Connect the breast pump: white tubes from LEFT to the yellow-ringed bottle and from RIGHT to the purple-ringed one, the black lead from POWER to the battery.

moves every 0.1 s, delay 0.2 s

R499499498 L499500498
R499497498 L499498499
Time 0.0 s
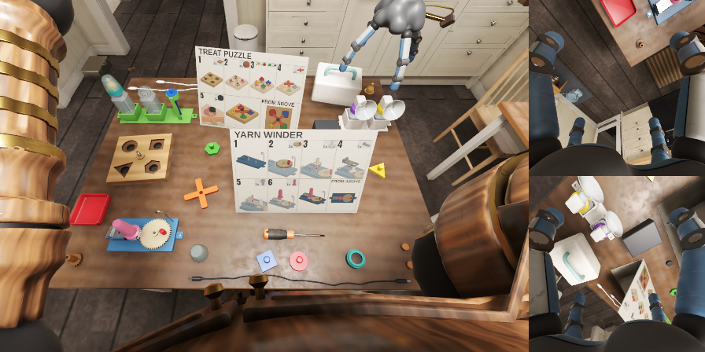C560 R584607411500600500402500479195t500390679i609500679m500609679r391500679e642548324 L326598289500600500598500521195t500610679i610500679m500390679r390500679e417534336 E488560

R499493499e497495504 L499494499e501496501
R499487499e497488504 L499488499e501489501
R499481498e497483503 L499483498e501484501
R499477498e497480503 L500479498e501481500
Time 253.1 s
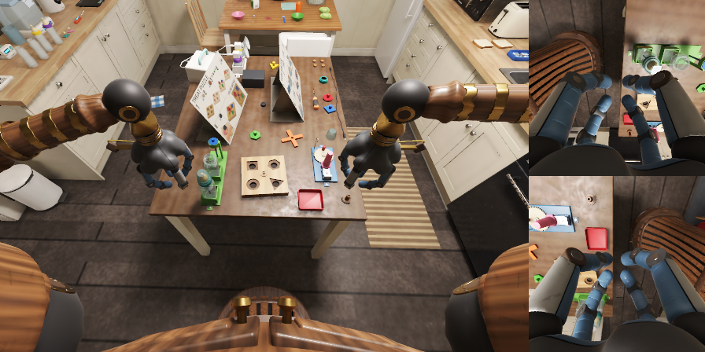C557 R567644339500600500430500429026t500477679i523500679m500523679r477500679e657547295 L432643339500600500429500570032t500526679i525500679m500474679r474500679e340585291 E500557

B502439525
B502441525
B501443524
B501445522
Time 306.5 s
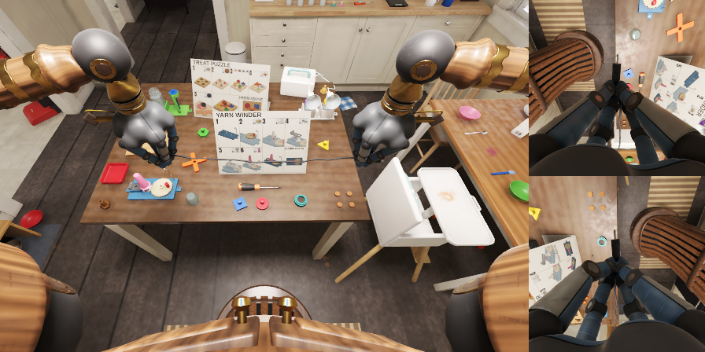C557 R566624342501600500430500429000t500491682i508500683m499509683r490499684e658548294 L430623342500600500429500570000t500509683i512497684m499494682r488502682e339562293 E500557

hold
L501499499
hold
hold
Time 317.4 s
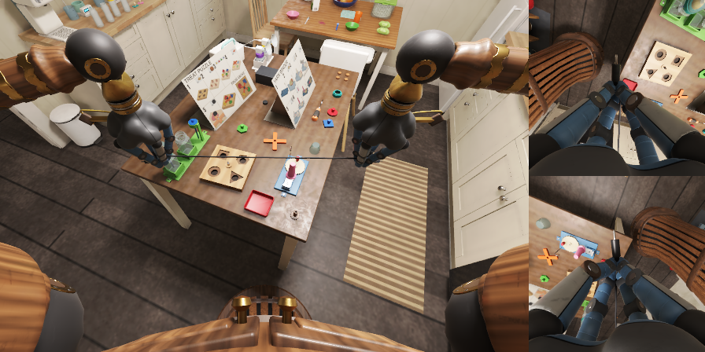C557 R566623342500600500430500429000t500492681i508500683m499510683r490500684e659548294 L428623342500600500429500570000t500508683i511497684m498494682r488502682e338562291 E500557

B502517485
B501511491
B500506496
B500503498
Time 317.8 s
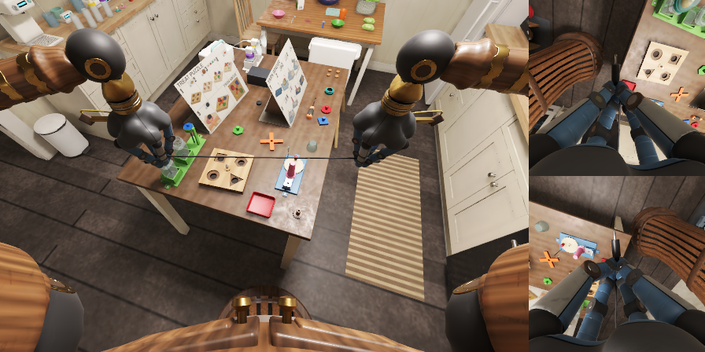C557 R566623342500600500430500429000t500492681i508500683m499510684r490500684e659548294 L428623342500600500429500570000t500508683i511497684m498494682r488502682e338562290 E500557

B500505498
B500509496
B500515494
B500520492
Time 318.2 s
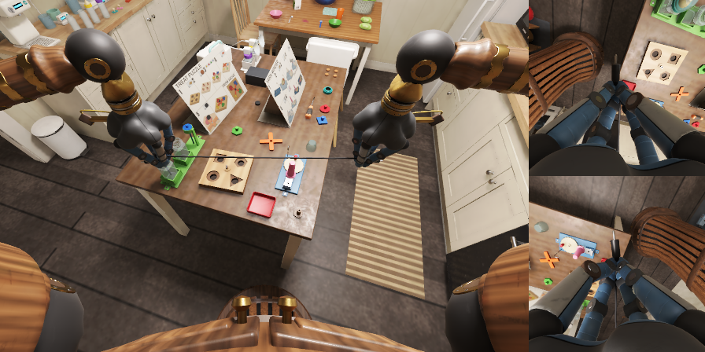C557 R565624342500600500430500429000t500492681i508500683m499510684r490500684e657548294 L428623341500600500429500570000t500508683i511497684m498494682r488502682e337562290 E500557

B500524490
B501528489
B501533487
B500537484
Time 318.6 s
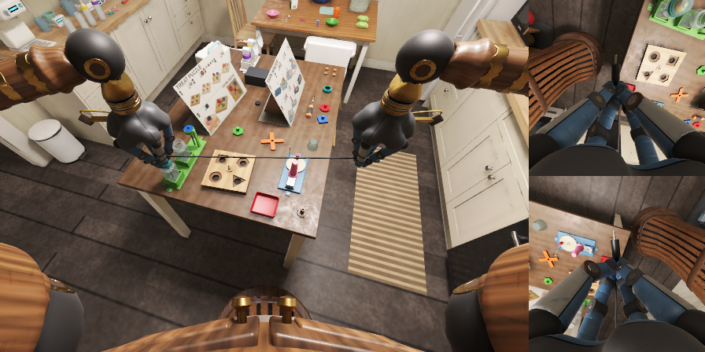C557 R565624342500600500430500429000t500492681i508500683m499510684r490500684e657548294 L428623342500600500429500570000t500508683i511497684m498494682r488502682e337562290 E500557

B500540483
B501543482
B501547480
B501551479
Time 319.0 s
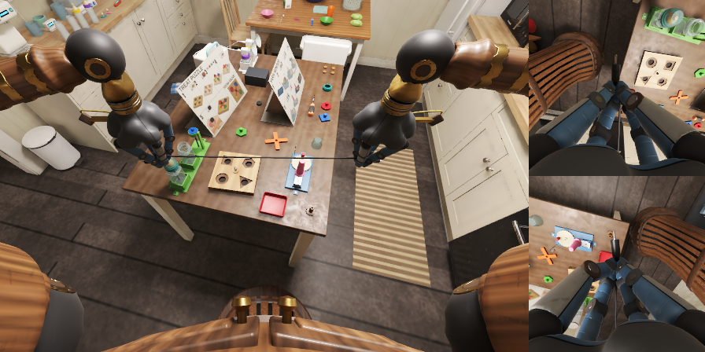C557 R565624342500600500430500429000t500492681i508500683m499510684r490500684e657548294 L428623342500600500429500570000t500508683i511497684m498494682r488502682e337562290 E500557

B501554478
B501556477
B501559476
B502561475
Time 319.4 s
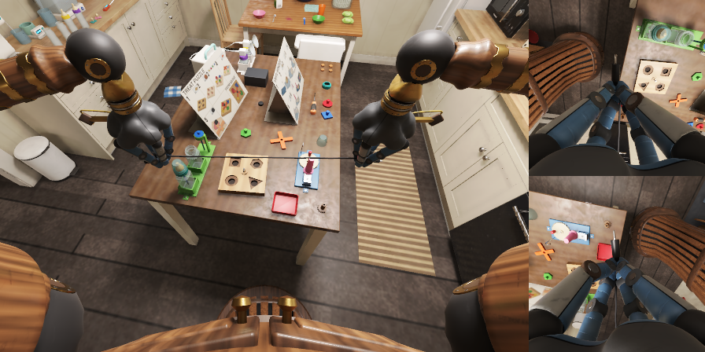C557 R565624342500600500430500429000t500492681i508500683m499510684r490500684e657548294 L428623342500600500429500570000t500508683i511497684m498494682r488502682e337562291 E500557

B502562474
B502563473
B501565473
B501566473
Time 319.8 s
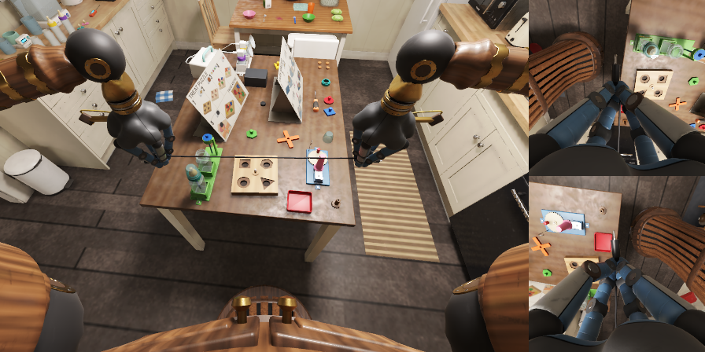C557 R566624342500600500430500429000t500492681i508500683m499510684r490500684e658548294 L428623342500600500429500570000t500508683i511497684m498494682r488502682e338562291 E500557

B502566473
B502566473
B502566473
B502565473
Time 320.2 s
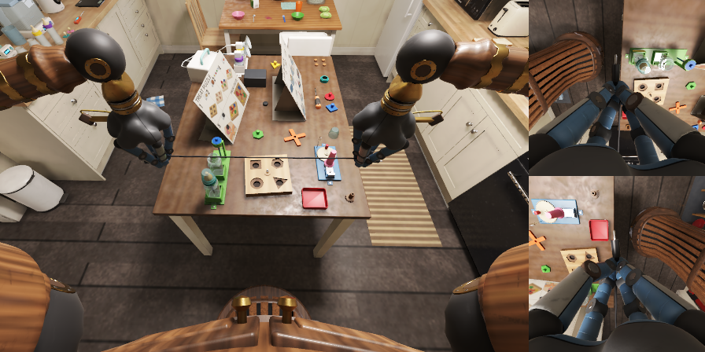C557 R566624342500600500430500429000t500492681i508500683m499510684r490500684e658548294 L428623342500600500429500570000t500508683i510497684m497494682r488502682e338562291 E500557

B501564473
B501563473
B502562474
B502560476
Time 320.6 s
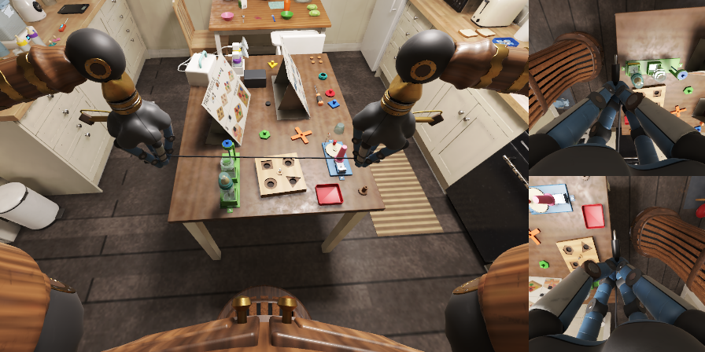C557 R566624342500600500430500429000t500492681i508501683m499510684r490500684e658548294 L428623342500600500429500570000t500508683i510497684m497494682r488502682e338562290 E500557

B501557477
B501555477
B501552478
B501549479
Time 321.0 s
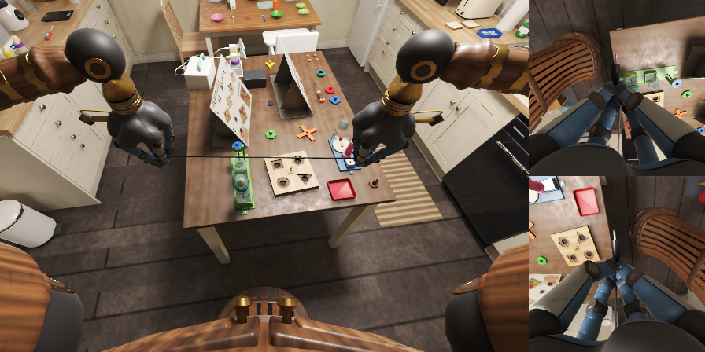C557 R566624342500600500430500429000t500492681i508500683m499510684r490500684e658548294 L428623342500600500429500570000t500508683i510497684m497494682r488502682e338562291 E500557

B501545481
B500542483
B500538484
B501534486
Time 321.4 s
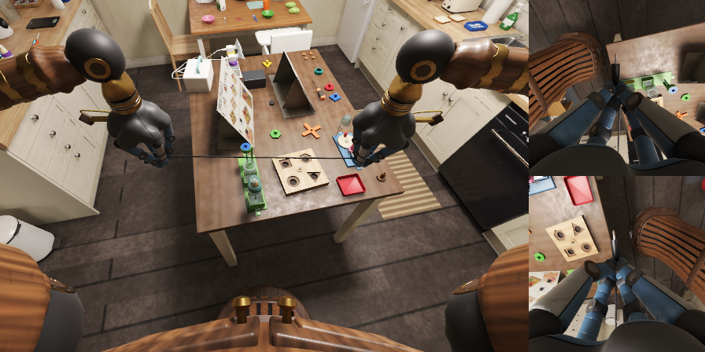C557 R566623342500600500430500429000t500492681i508500683m499510684r490500684e658548294 L428623342500600500429500570000t500508683i510497684m497494682r488502682e338562291 E500557

B501530488
B500526489
B500522491
B500517493
